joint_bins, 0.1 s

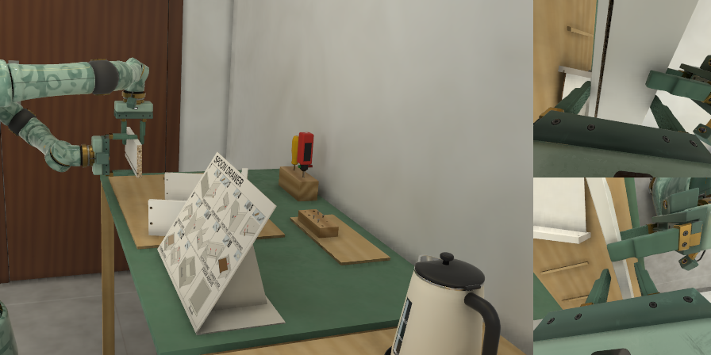R joints 99 -1 -98 57 129 -103 12, 553 17 202, -1 1 -100, -97 22 1, 42. L joints 55 17 -91 100 -19 -86 31, 537 -24 168, 97 -23 0, 0 0 100, 100. Torso joints 342. Base. Camera -136 -1708 644, 55 79 -28, 83 -56 7

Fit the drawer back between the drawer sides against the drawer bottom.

128 129 128 129 128 128 128 6 128 128 128 128 128 128 128 207 128 128 128 128
